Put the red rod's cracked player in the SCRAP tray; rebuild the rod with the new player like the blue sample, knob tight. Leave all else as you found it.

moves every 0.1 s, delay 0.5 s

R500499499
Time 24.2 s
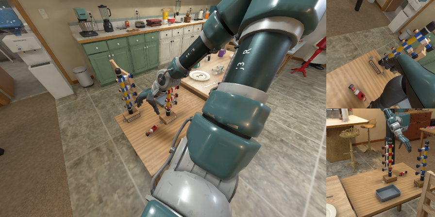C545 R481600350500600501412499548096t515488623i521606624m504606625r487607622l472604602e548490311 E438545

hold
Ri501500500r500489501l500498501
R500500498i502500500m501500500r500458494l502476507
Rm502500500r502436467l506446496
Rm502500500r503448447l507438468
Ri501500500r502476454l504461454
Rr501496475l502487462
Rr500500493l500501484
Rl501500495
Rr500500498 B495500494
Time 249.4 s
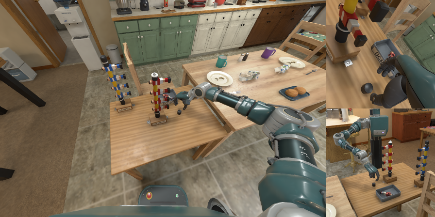C552 R530642371500600500428500569048t515515625i524578625m506579626r490540566l479539559e598575292 E500551

R501521499500501500500t500506500i500495500m500494500
R501530499i500495500
R501531500t500505500i500495500m500494500e492513502
R500527499t500505500i500495500m500494500e492512502
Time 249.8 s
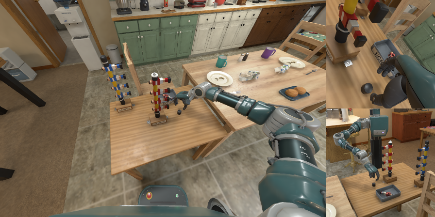C552 R530642371500600500428500569048t515515625i524578625m506579626r490540566l479539559e598575292 E500551

R499521499t500505500i500495500m500494500e494509501
R499511499t500505500i500495500m500494500
R499504499t500505500i500495500m500494500
Rt500505500i500495500m500494500
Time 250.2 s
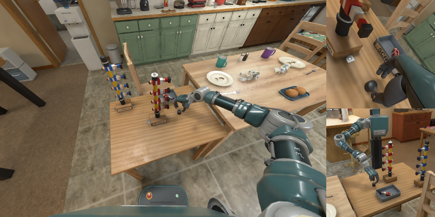C552 R531652371500600500428500570037t515520625i524573625m506572626r490540566l479539559e596580292 E500551

Rt500506500i500495500m500494500
Rt500504499i500499500m500498499
Rt501509497i499497499m500497498r500500499l500500499
Rt501514496i499495498m500495497r500500497l500500497
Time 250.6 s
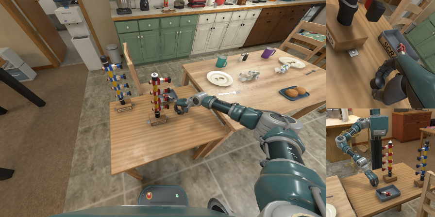C552 R531658371500600500428500570025t515526625i524567625m506565626r490540566l479539559e594582293 E500551

Rt501514496i499494498
R499497499t501514496i499493498m499493497r500500497
R499485499r500500497l501501498
R499471500500501500500l501501498
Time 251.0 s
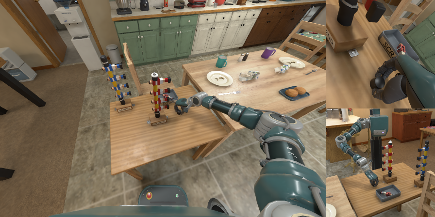C552 R531658371500600500428500570022t515527625i524565626m506563626r490540566l479539559e594582293 E500551

R498459501500502500500r500500497l501501498
R496453502500504500500r500500497l500500498
R492448503500507500500
R491445504500510499500r500501498l500500498e502475506
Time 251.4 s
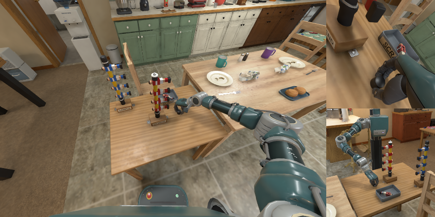C552 R530656371500600500428500570021t515528624i524565625m506563625r490540562l479540556e595582292 E500551

R489444505500511499500e500474507
R489444505500511500500e497475509
R488444505500511500500r499501499l500501499e495477509
R487443504500510500500e493475510
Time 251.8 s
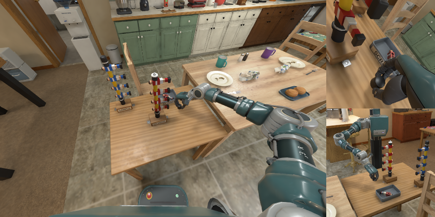C552 R529638372500600500433500574020t515528624i524565625m506563625r490540559l479540554e598574293 E500551

R485444502500507499500
R484446501499504499500t500513497i499492498r500501499l500501499
R481446499
R479446498500499500500
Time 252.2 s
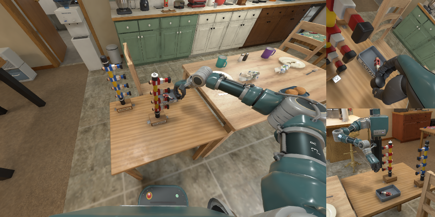C552 R525615375500600500445500584020t515528624i524565625m506563625r490541557l479541552e597564296 E500551

R477447495500497500500
R475448492500495500500e484475509
R472452487500493500500e484476508
R469456480500490500500e484478507
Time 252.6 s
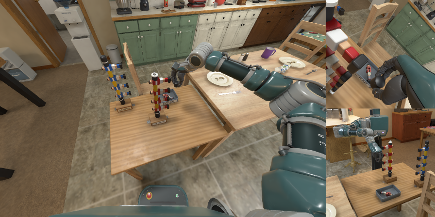C552 R519592375500600500452500588021t514528624i524565625m506563625r490542556l478542551e593553300 E500551

R467463473500488500500
R466469468500488500500
R469478469500489500500
R473486474500490500500
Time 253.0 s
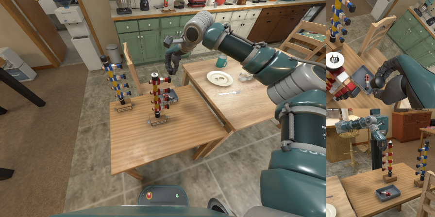C552 R509571372500600500446500584021t514528624i524565625m506562625r490542556l478542551e586544304 E500551

R483500483500493500500
R491510491
R497511496500499500500t502514496i499493498m500494498r500501500
hold
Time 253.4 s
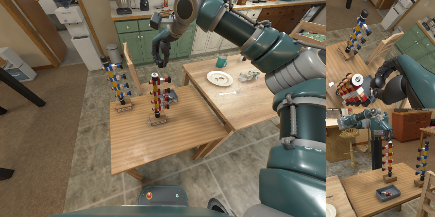C552 R495558361500600500433500574021t514528624i524565625m506562625r490542556l478542551e581537306 E500551

hold
hold
hold
R499501498
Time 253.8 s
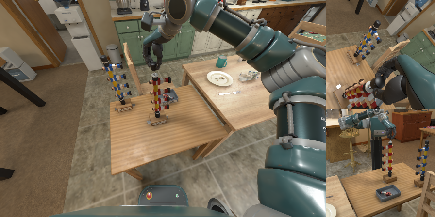C552 R491560356500600500428500570021t514528624i524565625m506562625r490542556l478542551e580538307 E500551

R500502498
R500504498
R499505498
R498505499
R498505499
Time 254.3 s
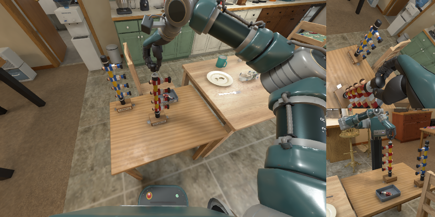C552 R491560356500600500428500570020t514528624i524565625m506563625r490543556l478542551e580538307 E500551

R499505499
R499505498
R499507499
R498505499
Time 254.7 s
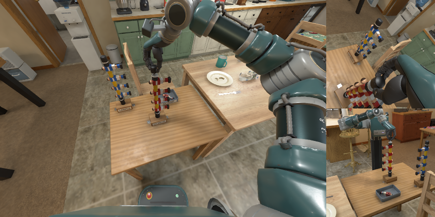C552 R491562356500600500428500570020t514528624i524565625m506563625r490543556l478542551e580540307 E500551

hold
hold
R498501498500518500500
R498501498500536499500e493482500
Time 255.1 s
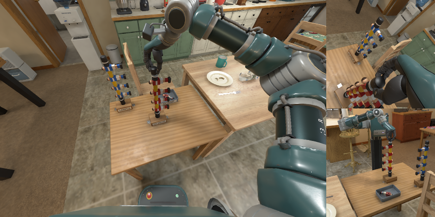C552 R491564356500600500428500570021t514528624i524565625m506563625r490543556l478542551e581541307 E500551

R498501498500544499500
R499501499500545499500t504514497
R499501499500546499500
R499501499500543499500e470482507
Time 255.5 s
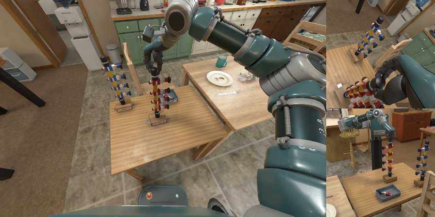C552 R491565356500600500434500575020t514528624i524564625m506562625r490543556l478542551e580540307 E500551

R498501499501528499500
hold
hold
Rt505514496
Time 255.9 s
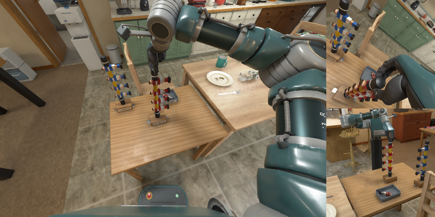C552 R491564356499600500483500599021t513528624i524564625m506562625r490543556l478542551e576534308 E500551

R499500499
hold
hold
hold
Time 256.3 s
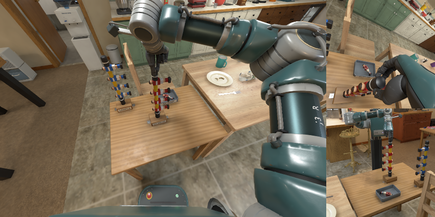C552 R491565356500600501515500599021t513528624i524564625m506562625r490543556l478542551e567529310 E500551

R498500499500499500500t504512497i499494498m500495498
R498501500t502505499i499498499m500498499
Rt500499500i500501500m500501500
R498500499500501500500t500499500
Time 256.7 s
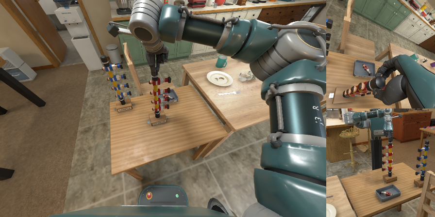C552 R491565356500600500515500599021t514527624i524564625m506562625r490543556l478542551e568529310 E500551

Rt500499500i500502500m500502500
R498499500500499500500t500498500i500503500m500503500
R496499506500500500500t501496500i500505500m500506500
R493499513t501496500m500507500r500498504l500500503
R488500514r500499504l501498505
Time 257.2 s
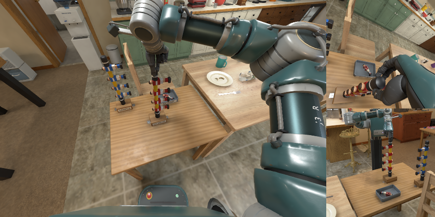C552 R491565356500600500515500599024t514525624i524565625m506563625r490543556l478542551e568529310 E500551

R484500508t503503499r500498507l501497506
R484500486500494500500t504507499i500501500l500498503
R487499465500487500500t502507499r500499505l500500502
R501498470501489500500t500503500r500500502l500500502
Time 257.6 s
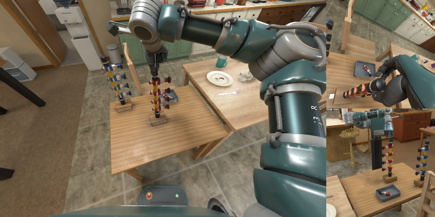C552 R490565358500600500515500599037t512517625i524570625m506569625r490542557l478542551e566529310 E500551

R515499489r500500502e519500494
R523501501l501499502e521501493
R528501500m498494499
R528501495m498490498
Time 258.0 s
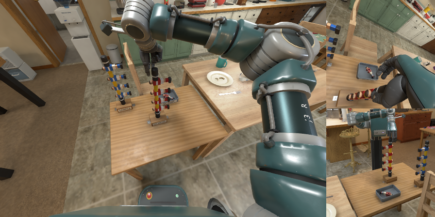C552 R485565354500600500507500600035t516521624i524571625m506571625r490540564l478540557e564529310 E500551

R524500495499499499500m499490498
R510500513499493500500i498490499m500497499
R494500532499487500500i498490499m500501500
R485501528500490500500i499497500
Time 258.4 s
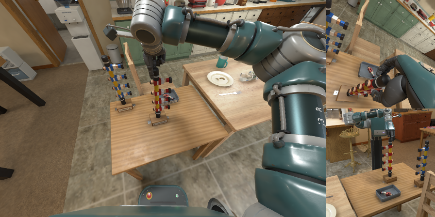C552 R492565352500600501502499600039t515522624i525575626m507578627r490540566l479539559e573530308 E500551

R482501508i500501500
R482500495e490496503
R480500494
R478500499t509504501
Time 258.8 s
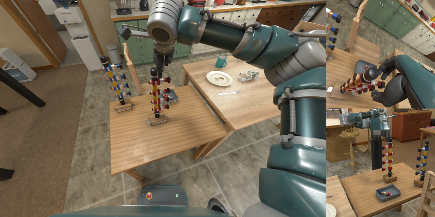C552 R496564358500600500493500600032t515522624i524570625m506569625r490540566l479539559e576533308 E500551

R478500499500499500500t511508500
R486500482500493500500t510512500
R497499464500488500500t504508499
R511498472501490500500t499501500
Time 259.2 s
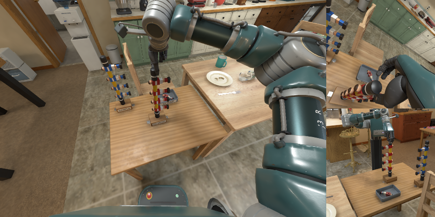C552 R490565359500600500489500599039t507516624i524571625m506570625r490540566l479539559e570532309 E500551

R518499493t496498500
R521501507m500499500
R526501508t498498500m498495499e519503492
R528501503m498491498e521502490
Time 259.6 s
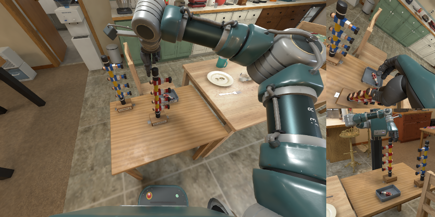C552 R485565352500600500480500598031t519525624i524571625m506570625r490540566l479539559e571532309 E500551

R524501501499500500500m499490498
R506501516499493500500i498490499m500496499
R487500531499487500500i498489499m500500501
R478501523500490499500i499495500m500502501
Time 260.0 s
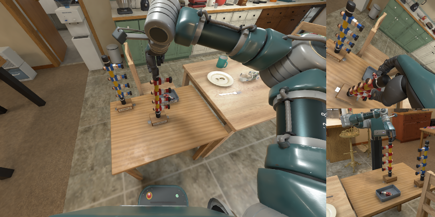C552 R491565352500600501475499597037t515523624i524571625m508579626r490540566l479539559e577533307 E500551

R480501503i500500501
R484499490
R484500489t506502500i501502500m500501500
R485500493t509504501
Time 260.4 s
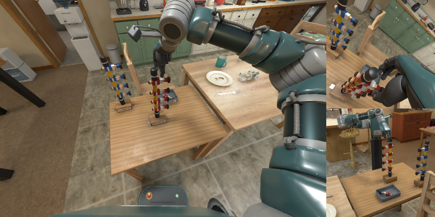C552 R495565359500600500466500594032t515523624i524570625m506569625r490540566l479539559e579536307 E500551

Rt511507500
Rt510510500
Rt507512499
Rt503512499
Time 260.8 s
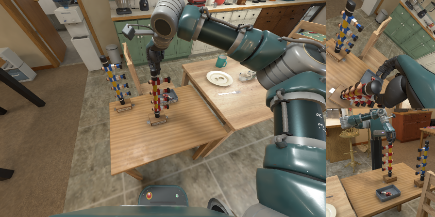C552 R489565359500600500463500593038t507517624i524570626m506571625r490540566l479539559e574535309 E500551

Rt501512498
R493500500t498511498
R488500498500500500500t497510498
R493500481500494500500t496509498e506498497
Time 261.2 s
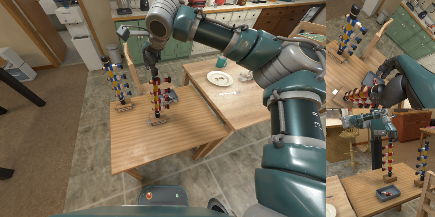C552 R487565358501600500463500593039t518517625i524571625m506571625r490540566l479539559e574535309 E500551

R506499463500487500500t496502499e523500490
R515498472500489501500t497495501
R517499496t498493501
R517501512t499494501
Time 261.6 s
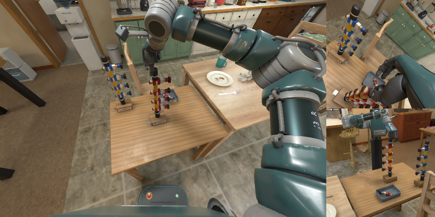C552 R485565358500600500463500593029t519527624i524571625m506571625r490540566l479539559e572535310 E500551

R522501515500501499500m498494499
R526501510m498491498
R524501507500500499500i499498500m499490498
R505500516499494500500i497491499
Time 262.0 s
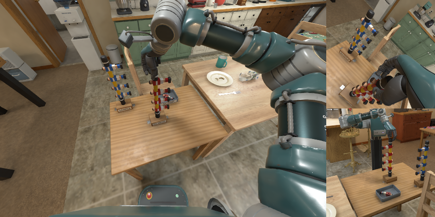C552 R488565349499600500451499587031t516527624i524571625m507575626r490540566l479539559e579535307 E500551

R481500527499488500500i498488499m500501500
R472500518500489500500i499494499
R479501499i501500500
R487499487i500502500m500501500e496495501
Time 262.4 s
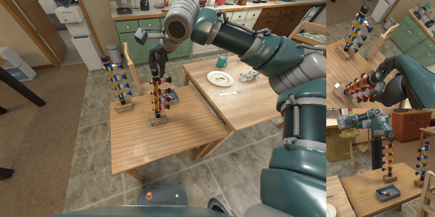C552 R498565354500600501450499587037t515523624i525580626m506570625r490540566l479539559e586538304 E500551

R486499485t506503500
R481499487t509503500
R480500489500500500500t511507500
R494500479500494500500t509511500
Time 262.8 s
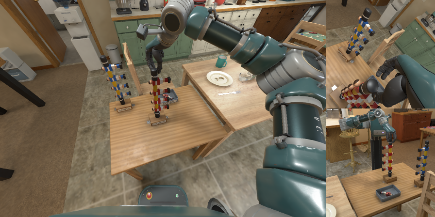C552 R491565361500600500440500580034t510520624i523569625m506570625r490540566l479539559e578539307 E500551

R514500467500488500500
R524499478500489501500t499501500
R519499501t497498500
R513500516m500499500
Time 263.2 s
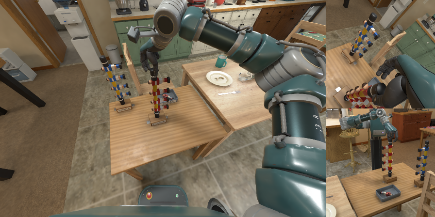C552 R485565357500600500439500580040t513515625i523571625m506571625r490540566l479539559e576538309 E500551

R516501521
R522502518t499499500m498492499
R521501514500501499500m499491498
R501500517500495499500i499493499m499496499
